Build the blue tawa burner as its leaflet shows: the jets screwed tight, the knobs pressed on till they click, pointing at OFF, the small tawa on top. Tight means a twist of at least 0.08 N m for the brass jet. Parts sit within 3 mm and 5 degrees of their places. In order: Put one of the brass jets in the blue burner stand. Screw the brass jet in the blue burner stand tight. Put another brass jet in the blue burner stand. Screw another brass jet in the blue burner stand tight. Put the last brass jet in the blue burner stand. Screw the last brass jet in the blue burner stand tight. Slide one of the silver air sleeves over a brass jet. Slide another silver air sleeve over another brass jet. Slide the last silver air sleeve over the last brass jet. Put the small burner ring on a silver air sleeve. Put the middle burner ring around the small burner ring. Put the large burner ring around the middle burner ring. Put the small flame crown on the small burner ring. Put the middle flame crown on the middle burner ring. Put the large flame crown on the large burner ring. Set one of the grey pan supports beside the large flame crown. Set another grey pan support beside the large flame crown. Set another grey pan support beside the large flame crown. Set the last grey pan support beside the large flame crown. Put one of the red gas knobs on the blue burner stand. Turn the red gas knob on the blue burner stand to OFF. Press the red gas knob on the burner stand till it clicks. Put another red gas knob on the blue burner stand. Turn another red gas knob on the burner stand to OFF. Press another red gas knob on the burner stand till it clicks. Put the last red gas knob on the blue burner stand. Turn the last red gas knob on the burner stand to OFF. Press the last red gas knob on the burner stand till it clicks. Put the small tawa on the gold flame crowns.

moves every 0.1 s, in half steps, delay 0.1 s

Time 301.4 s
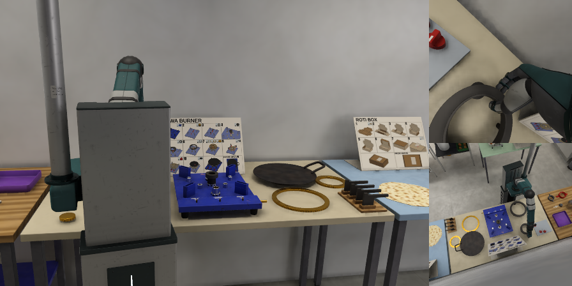C515 R407650681503595468490533594032t515524624i521570625m504570625e419528610

R500502500
hold
hold
Rt500504500i500496500m500495500
hold
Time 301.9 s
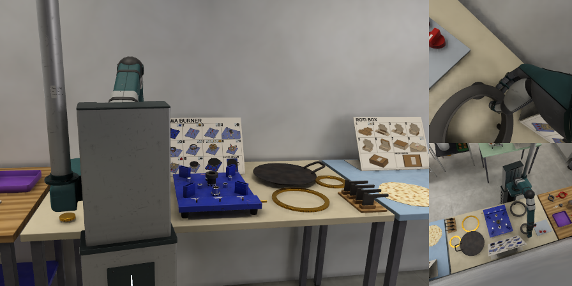C515 R407651681503595468490533594032t515524624i521570625m504570625e419528610

Rt500504500i500495500m500495500
Rt500504500i500495500m500498500
Ri500501500m500501500
Rt500505499i500496499m500497499
Rt501519494i500486496m500492497
Rt503531487i499477491m500487495
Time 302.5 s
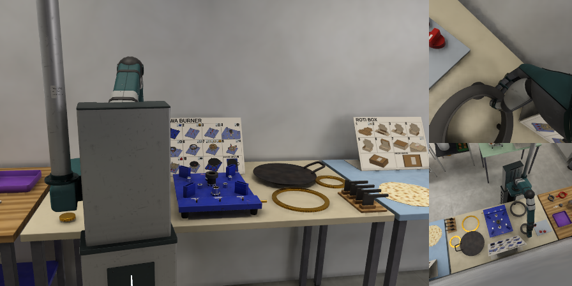C515 R407651681503595468490532594020t515530624i521565625m504565625e419528610

Rt504534484i499475490m500487494
Rt504535484m500486495
Rm501487495
hold
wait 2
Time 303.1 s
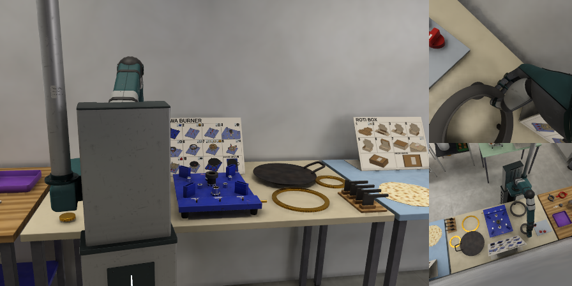C515 R407651681503595468490532594019t516530624i523564625m505564625e419528610

hold
hold
R498498498
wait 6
R498494500496500500500
R498490500492500499500
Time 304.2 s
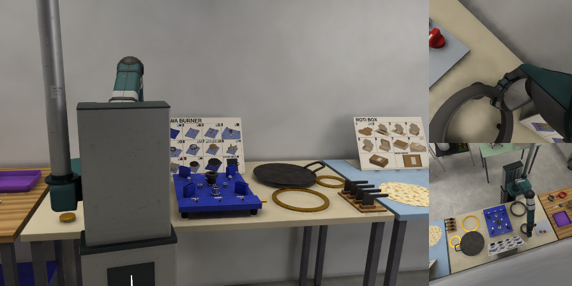C515 R407651681503595468490532594019t516530624i523564625m505564625e419528610

R500484502490500499500
R500478502488500499500
R500468502
R500456502
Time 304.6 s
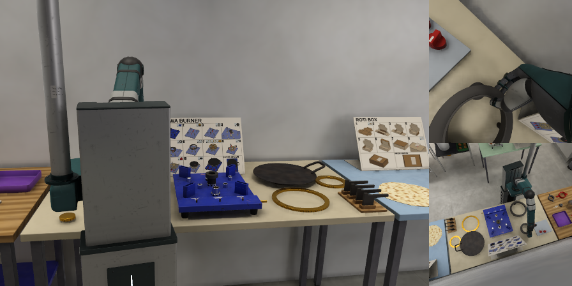C515 R407648681504593462490538592019t516530624i523564625m505564625e419528610

R500450500
R500452500
R500454502
R500458500
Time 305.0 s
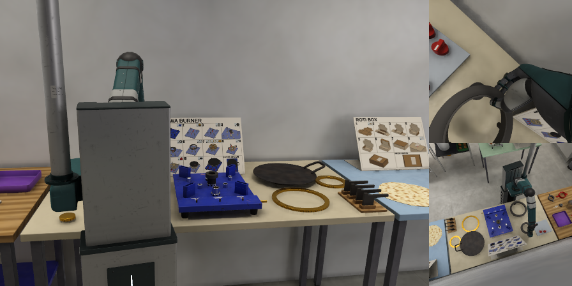C515 R407640681504593463490538592019t516530624i523564625m505564625e419523607

R500464498
R500474498t504536483i497476490
R498484500
hold
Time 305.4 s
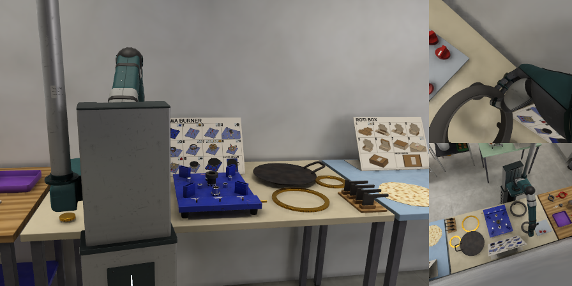C515 R407633681504593463490538592019t516530624i523564625m505564625e419520605

R500496500
R500496500496500500500
hold
R500496500496500500500
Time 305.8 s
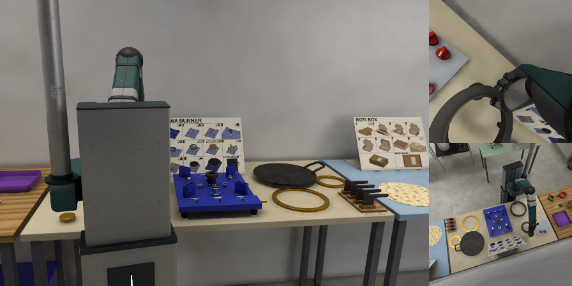C515 R407633681504592462490538592019t516530624i524563625m505564625e419520605

hold
R500494500496500500500
R500488500
R500484498
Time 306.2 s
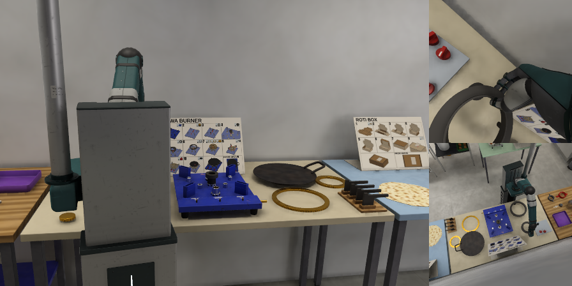C515 R407633681504592461490539592019t516530624i524563625m505564625e419520605

R500476498t505536483
R502468498
R517458496496502500500
R535458490496506500500
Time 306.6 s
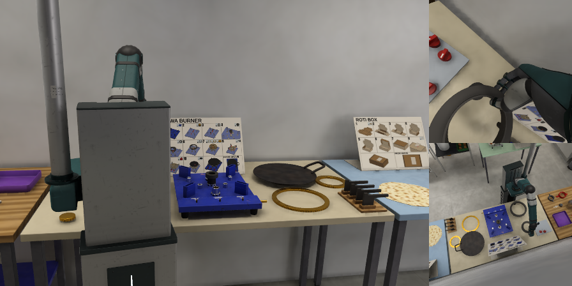C515 R408627680504592461491539592019t517530624i524564625m505564625e420517602

R560468480498512500500
R583480473498516500500
R594490470496518500500
R594494470496518500500
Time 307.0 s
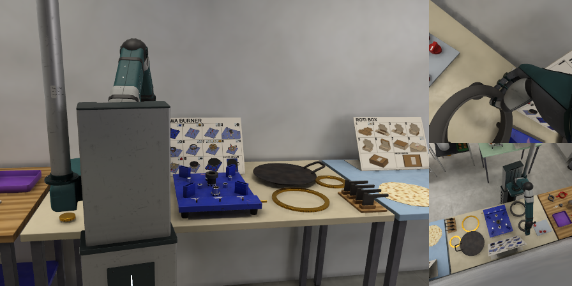C515 R422623676500592461499539592019t517530624i524563625m505564625e425512599

R594496470498518500500
R596494470498518500500
R598494470498518500500
R598496470496520500500
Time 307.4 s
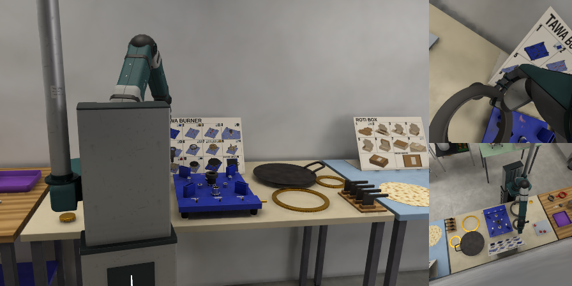C515 R444623669494593462514538591019t517530624i524564625m505564625e436507594

R596496470496520500500
R596496468498520500500t505536482i496475489m500488495
R598494468498520498500
R598494468498520500500
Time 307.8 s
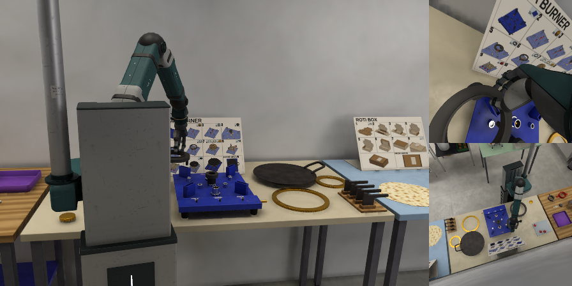C515 R461623663490593464526538589019t518529624i530562624m505564625e442506591

R596494468498520500500i488476488
R596496468496520500500t508537482m499485494
R596496468496520500500
R598496468498520498500t510537482i497478491
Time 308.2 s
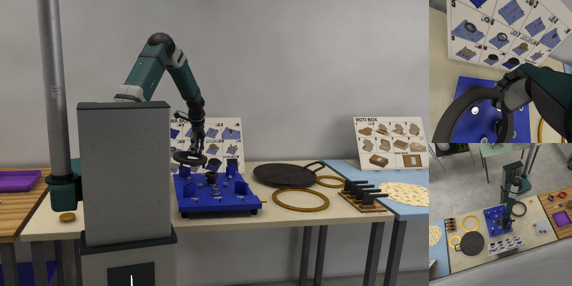C515 R481623657484593466539538584019t515529624i522562624m504564624e451506588

R598494468498520498500i499479492m501489497
R596498468496518500500t502537482i499478491m501492497
R584508471496516500500
R567516477498514498500
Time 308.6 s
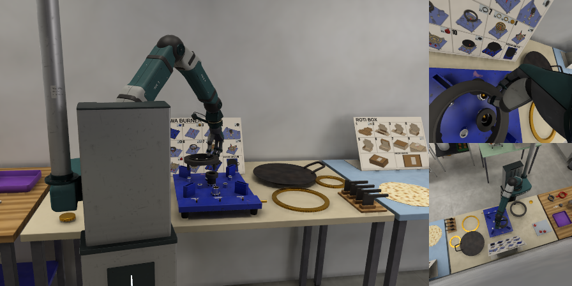C515 R501623650480593469551537578017t523530624i520564625m505561624e459508585

R540522486t498536483i499476490
R515526494
R500522498
R498512500t498536483i504478492
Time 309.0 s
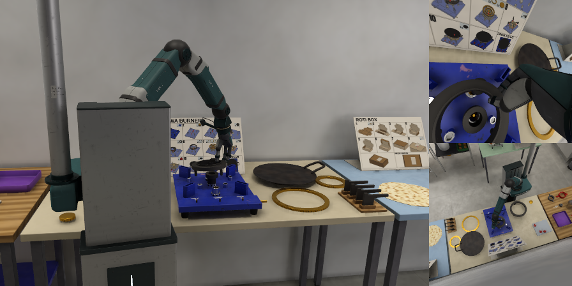C515 R508629648480593470555536576017t522530624i515564624m504561624e465512586

R498502500
Rt496536483
R496496502496502502500t495535483i503476491
hold
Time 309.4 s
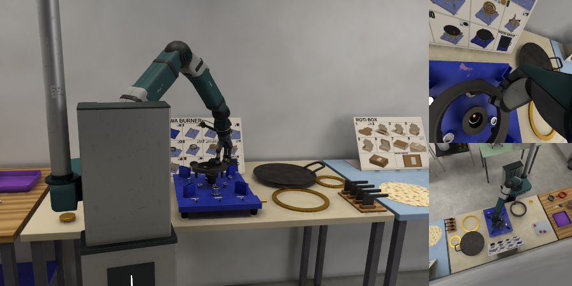C515 R508631648480593470555536576017t521531624i517565625m505562624e466513586

R498496502498500502500
hold
R498500500
R498504498496500504500
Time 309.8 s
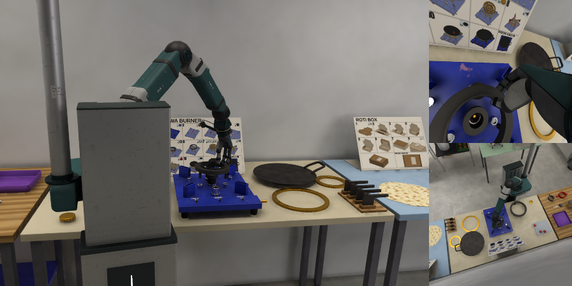C515 R508631648479593470555536575018t515531624i520565625m505565625e466513587

R500506498
R502504498
R502504496
R502504496498502504500
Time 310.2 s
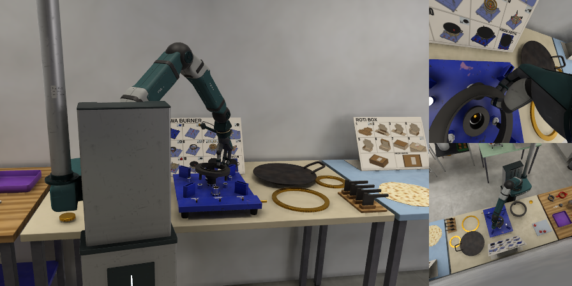C515 R508633647479593469555537575019t514531624i520564625m505565625e466514587

R502506496496502504500
R502508496
R502508496
R500508496i500476490m500486495
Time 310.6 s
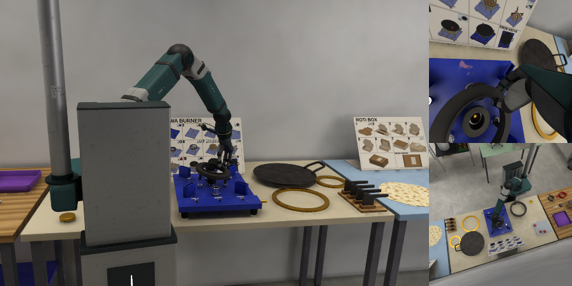C515 R509635647478592469555538574018t513531623i520564625m505565625e467515588

R500508496496500504500
hold
hold
R497504494
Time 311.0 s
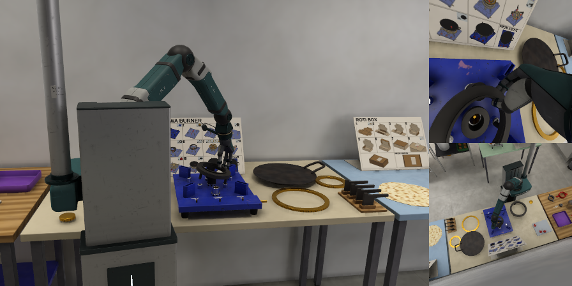C515 R509635647477592468555539574018t513531623i520564625m506565625e468516588

Rt506535484m499487495
R499508494
R499512494
R497516494
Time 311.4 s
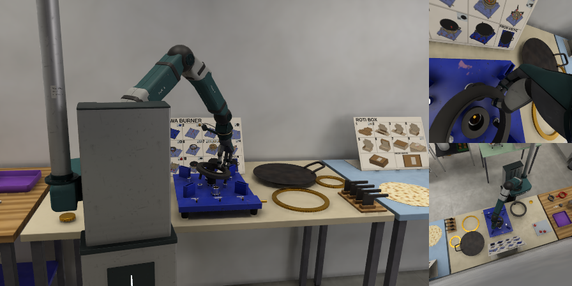C515 R509635647477592468555539574018t513531624i520563625m505565625e468516589

R500496500
hold
hold
hold
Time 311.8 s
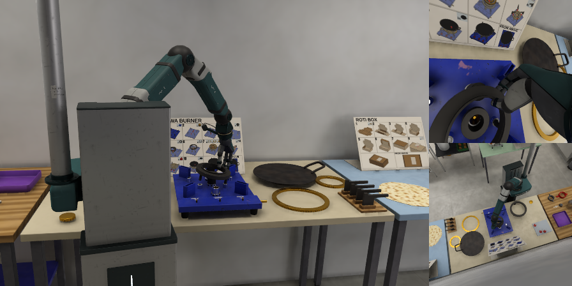C515 R509635648477592468555540574019t514530624i520563625m505564625e468517589

Rt506536483
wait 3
R500498498
hold
R500496498
hold
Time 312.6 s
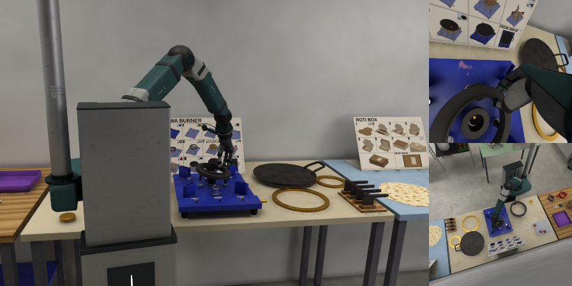C515 R509635648477592468555540574019t514530624i520563625m505564625e468516589

hold
R502494500t507536483
R504492498
R502496498
hold
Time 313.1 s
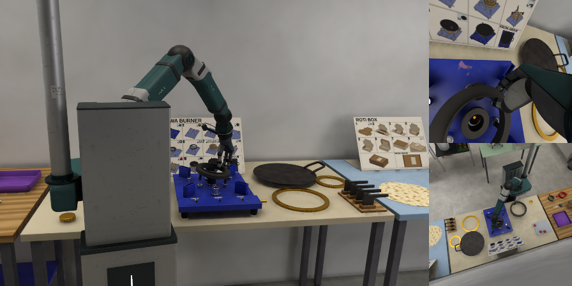C515 R509635647477592468555540574019t516530624i520563625m505564625e468516589

R502500500
R502498500
hold
R500498500
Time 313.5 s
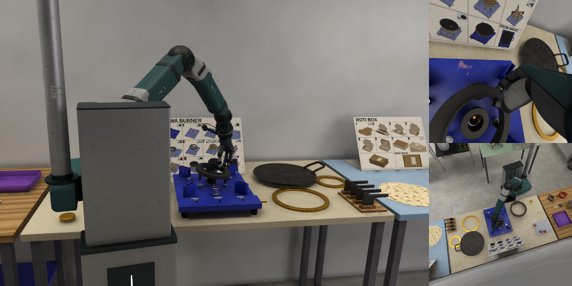C515 R509635648477592468555540574018t515530624i520563625m505564625e468517589

hold
R502500500
hold
R500500498
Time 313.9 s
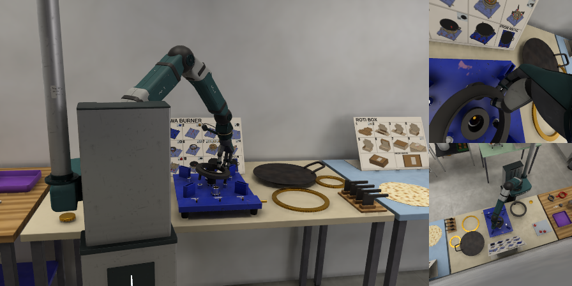C515 R509635648477592468555540574018t515530624i520563625m505564625e468517589

R500502498498500502500
R502502498494500503500
R502502500491500505500
R500500500491500505500
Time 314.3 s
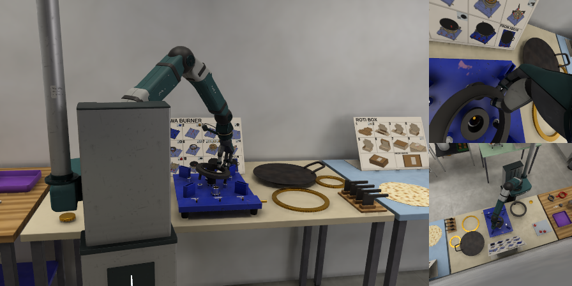C515 R509635648476591466554541573018t515530624i520563625m505564625e468518589

R500498498493498505500
R500498498491498505500
R502498500493500505500
R502498500493500505500
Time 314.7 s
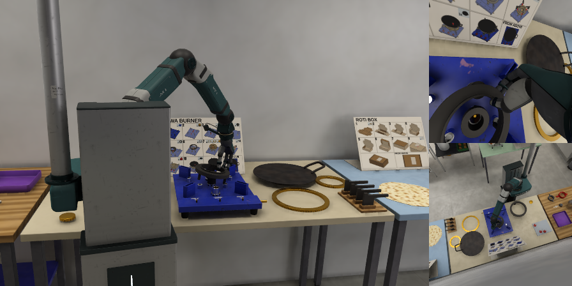C515 R509636648473588461552547571019t517530624i520563625m505563625e469520591

hold
R500498500
hold
hold
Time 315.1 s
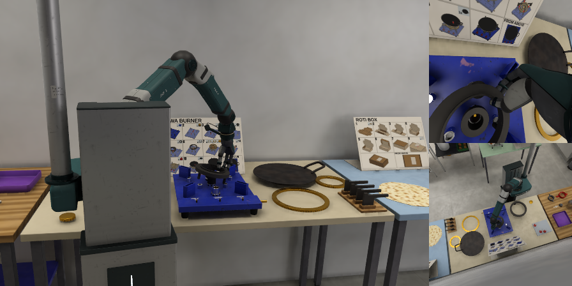C515 R509636648472587460551549571019t517530624i520563625m505563625e470521591

hold
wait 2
Rt503537482i500478491
hold
hold
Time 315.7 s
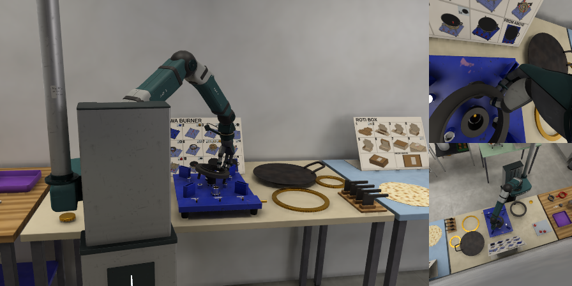C515 R509637648472587460551549571019t517530624i522563625m505564625e470521591

hold
hold
hold
hold
hold
hold
hold
hold
hold
hold
hold
hold
hold
hold
hold
hold
hold
hold
hold
hold
hold
hold
hold
Rt502537482
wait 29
R496496498504498496500
R494494495513496489500
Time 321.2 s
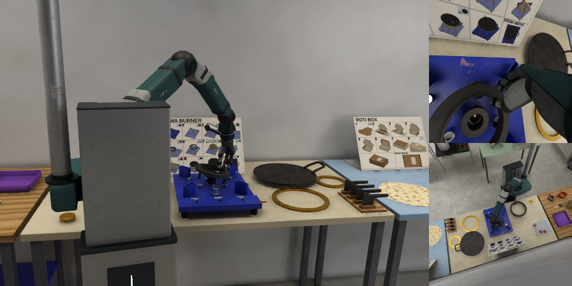C515 R509637648472588461551548571018t517530624i522563625m505563625e469520591

R493492493516494486500
R494494495515494488500
R496496498509496493500t500537482i498478492
hold
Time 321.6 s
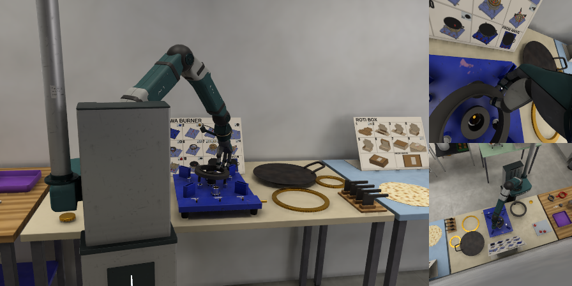C515 R509636647482594470553535577018t518530624i522563625m505563625e467515588

hold
hold
R500500500
R500502500
